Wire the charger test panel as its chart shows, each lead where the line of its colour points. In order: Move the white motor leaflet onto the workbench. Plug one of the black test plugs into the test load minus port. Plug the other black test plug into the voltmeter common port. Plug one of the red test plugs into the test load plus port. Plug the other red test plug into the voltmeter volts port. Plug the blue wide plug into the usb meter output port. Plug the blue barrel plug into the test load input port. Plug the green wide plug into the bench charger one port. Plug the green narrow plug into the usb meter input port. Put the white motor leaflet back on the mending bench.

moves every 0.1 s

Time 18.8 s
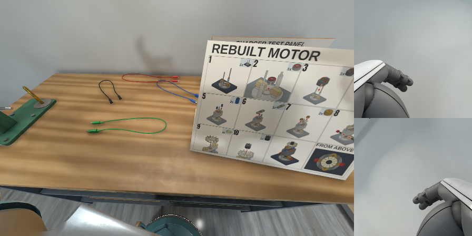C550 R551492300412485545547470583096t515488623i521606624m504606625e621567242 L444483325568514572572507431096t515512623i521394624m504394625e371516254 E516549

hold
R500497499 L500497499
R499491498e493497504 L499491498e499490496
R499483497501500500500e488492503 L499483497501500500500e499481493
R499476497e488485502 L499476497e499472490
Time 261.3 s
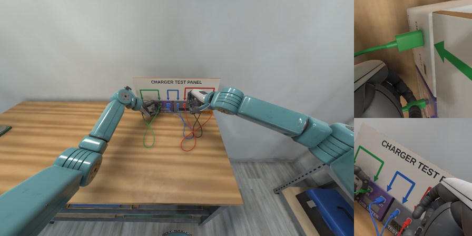C543 R515586363466590528480464591011t518528606i517565608m506544574e600561292 L478602385584510554507401508000t518463606i519445608m506455564e430584290 E500543

L499498507
L499498508
L498498508
L498497508
L498497508
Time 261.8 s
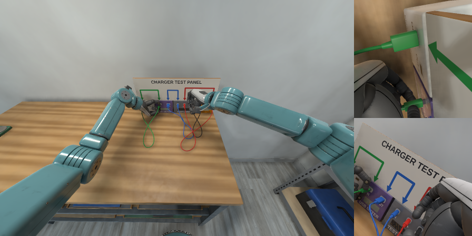C543 R515586363466590528480464591011t518528606i517565608m506544574e600561292 L478602387584510554506401509000t516461605i519444608m506455563e431583292 E500543

hold
hold
hold
L497498506
L497498507
L497497508501499500500
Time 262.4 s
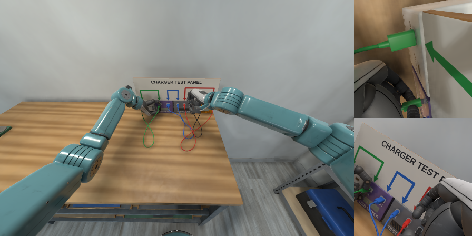C543 R515586363466590528480464591011t518528606i517565608m506544574e600561292 L479602387584510554506401509000t516461605i518444608m506455563e431582292 E500543

L497497509
hold
L496497508501499500500
hold
hold
L498498504t505481487i505521484
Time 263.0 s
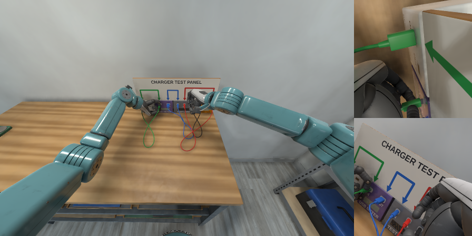C543 R515586363466590528480464591011t518528606i517565608m506544574e600561292 L479602387583510554506401509000t516460605i518444609m506455563e432582292 E500543

L499499501500500500500t502493496i502508496
L500500501t500501500i500500501
Lt500501500i500499500
Lt500502500i499498500
Lt500502500i499498499
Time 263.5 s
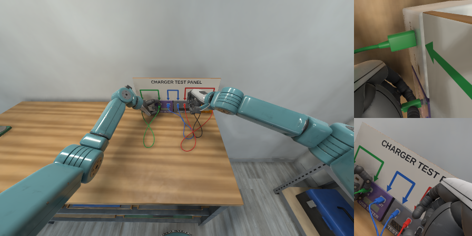C543 R515586363466590528480464591011t518528606i517565608m506544574e600561291 L479602387583510555506401509000t516463605i518442609m506455563e432582291 E500543

Lt500506501i499494499m500500502
Lt501509502i499492499m500501506
L500500499t501506501i499494499m500502507
Li500498499m500501507
L499501497t501501500m500500505
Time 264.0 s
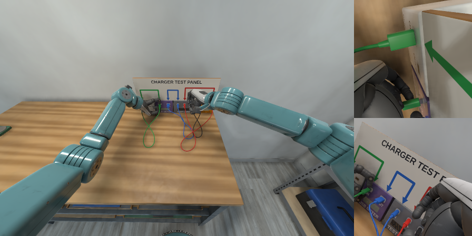C543 R515586363466590528480464591011t518528606i517565608m506544574e600561291 L479602387583510554506401509010t516470606i517434608m506457570e432582291 E500543

L499501494i500501500
L499500492m500499502
L499501492
L499501492
L499501493
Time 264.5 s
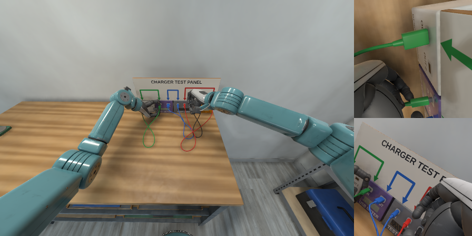C543 R515586363466590528480464591011t518528606i517565608m506544574e600561291 L478602383583510554506401509011t517471606i517435608m506456574e430586288 E500543

L499500495
hold
hold
L500501500
L500503500
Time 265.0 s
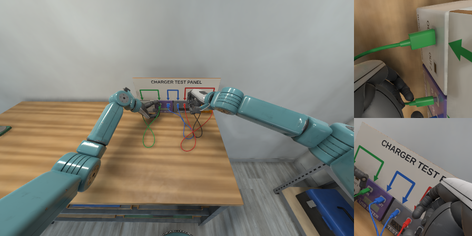C543 R515586363466590528480464591011t518528606i517565608m506544574e600561291 L478602382583510554506401509011t517471606i517435608m506456574e429587287 E500543

L501506500
L501505500
hold
hold
hold
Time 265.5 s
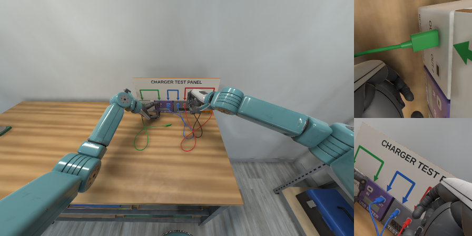C543 R515586363466590528480464591011t518528606i517565608m506544574e600561291 L478604382583510554506401509011t517471606i517435608m506456574e429588287 E500543

Lt500497500i500503500
Lt500495500i500505500
hold
Li500505500
Li500505500
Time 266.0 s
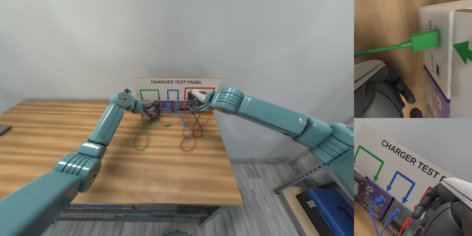C543 R515586363466590528480464591011t518528606i517565608m506544574e600561291 L478604382583510554506401509003t517466606i518441608m506456574e429588287 E500543

Lt500499500i500505500
Lt501498500i501505500
Lt501497500i501505500
Lt500497500i501505500
Lt500497500
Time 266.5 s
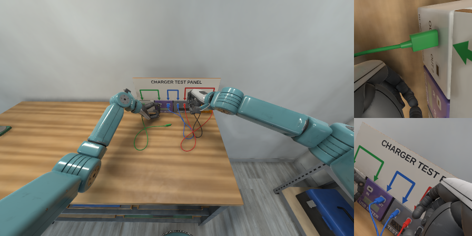C543 R515586363466590528480464591011t518528606i517565608m506544574e600561291 L478604382583510554506401509000t518463607i519448608m507456574e429588287 E500543

Lt500497500
Lt500496500
Lt500495499
Lt500497498i500503498
Li500503498m500500498
L500499499500500501500
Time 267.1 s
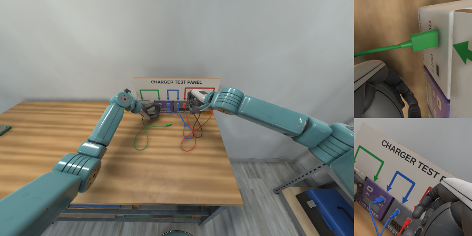C543 R515586363466590528480464591011t518528606i517565608m506544574e600561291 L478604382583511554506401509000t517460606i519449608m507456573e429588287 E500543

L500496496500500504500t500502499i500498499
L501492493500501509500t500507501i499491500m500500501
L502487489501501514500t500510501i498486500
L503483487501502517500t500509502m500500502
L503483485500503518500t500506500
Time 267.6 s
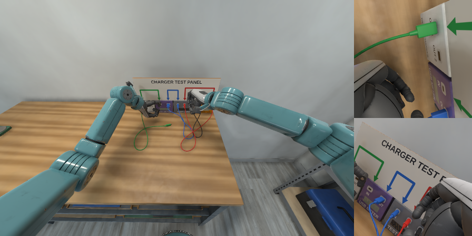C543 R515586363466590528480464591011t518528606i517565608m506544574e600561291 L479598376580528553528404508009t517470607i518436608m507456574e428586288 E500543

L502485486501504519500t500502499
L501491488502507517500
L499495490502511515500
L498499492502513513500e493489505
L498501493503514512500
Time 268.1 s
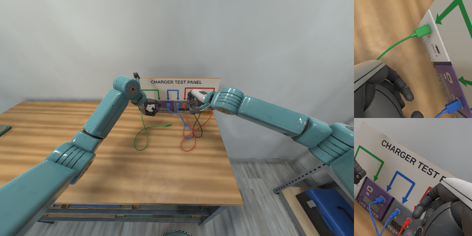C543 R515586363466590528480464591011t518528606i517565608m506544574e600561291 L479596370577549541555416497011t517471606i517435608m507456574e426581291 E500543

L498503492503515512500
L498503492504515512500
L498502493505515511500
L499502493505515511500
L498502492506514511500
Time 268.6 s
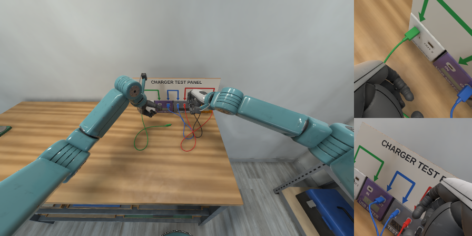C543 R515586363466590528480464591011t518528606i517565608m506544574e600561291 L478598366574563525568431474011t517471606i517435608m507456574e422579291 E500543

L498502492507514510500
L498503492507514510500
L498503492507515510500
L499502492508515510500
L499502491509514509500
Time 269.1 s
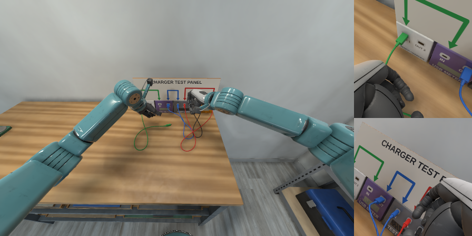C543 R515586363466590528480464591011t518528606i517565608m506544574e600561291 L477599361566573516568450447011t517471606i517435608m507456574e417579289 E500543

L498503491509514508500
L498503491509514508500
L498503492510514508500e484499493
L499503491510514507500
L498503491511514506500
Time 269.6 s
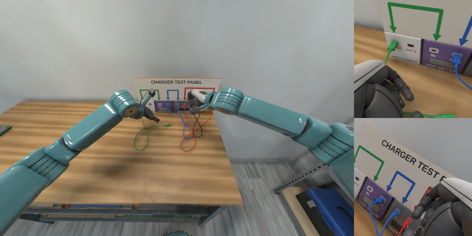C543 R515586363466590528480464591011t518528606i517565608m506544574e600561291 L475601356559580514557471423011t517471606i517435608m507456574e409580285 E500543

L498503491511514506500
L498503491511514505500
L498503491511514505500
L498503492510512504500
L499503493508509502500
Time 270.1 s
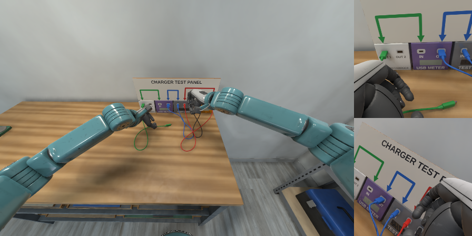C543 R515586363466590528480464591011t518528606i517565608m506544574e600561291 L474603351555582516538492408011t517471606i517435608m507456574e401581279 E500543

L499502495507508501500
L499502495506508502500
L499501497504505501500
hold
hold
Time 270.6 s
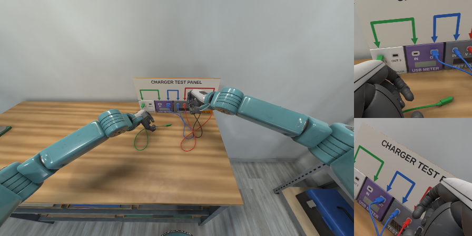C543 R515586363466590528480464591011t518528606i517565608m506544574e600561291 L474603350555582517530500405011t517471606i517435608m507456574e397581275 E500543

L508506508t500497500i500503500
L517513516500499500500t500497499i500503499
L526520523t501491497i502508496m500500497
L528523525500498500500t500500499i500502499m499500500
L524523521t501495498i501506498m500500498e528507513
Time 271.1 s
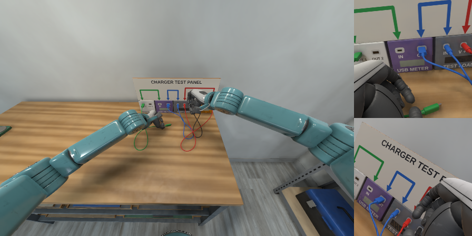C543 R515586363466590528480464591011t518528606i517565608m506544574e600561291 L483611358555582518531500405002t518465604i519441605m506456573e408585280 E500543

L517521514t500503502i499497502m500500502
L509518507
L505515502
L502509501
hold
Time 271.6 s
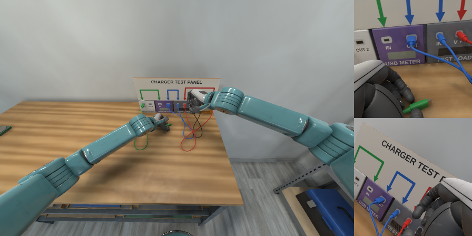C543 R515586363466590528480464591011t518528606i517565608m506544574e600561291 L488619363555582518532500405006t518468606i518438607m506456574e415588282 E500543

hold
Li500499501
Lt499497500i500502501
Lt499495500i500504501
Li500505500
Lt500497500i501505500
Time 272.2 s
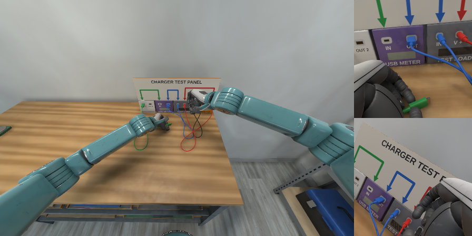C543 R515586363466590528480464591011t518528606i517565608m506544574e600561291 L488619363555582518532500405001t518465606i518441608m506456575e415588282 E500543

Li501505500
Lt500503500i500501500
Lt500498499i500504498m500500498
Lt500494497i501507496m500500497
Lt501492496i502508496m500500497
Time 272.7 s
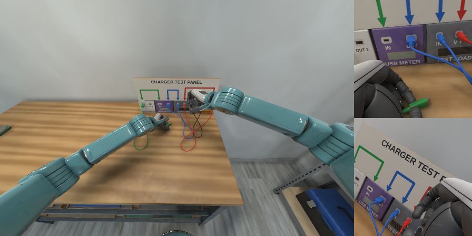C543 R515586363466590528480464591011t518528606i517565608m506544574e600561291 L489619363555582518532500405000t518464606i519445607m506456573e415588282 E500543

Lt501492496m500500497
Li501508496m500500497
Lm500500497
Lm500500497
hold
